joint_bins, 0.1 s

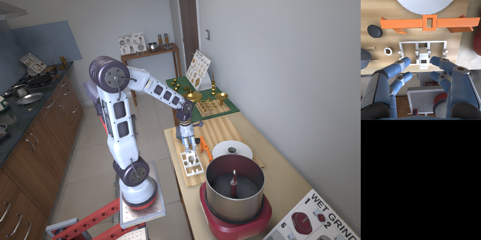R joints -24 0 138 -1 42 117, 583 129 141, 1 0 -100, -5 -100 0, 41, tips 18 -29 147, 18 28 147, -18 29 146, -18 -28 146. Torso joints 402. Base. Camera 419 -671 870, 14 81 -56, 96 -25 -12

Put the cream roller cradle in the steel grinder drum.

129 130 129 129 126 126 82 128 128 128 128 128 128 128 128 128 128 128 128 128 128 128 128
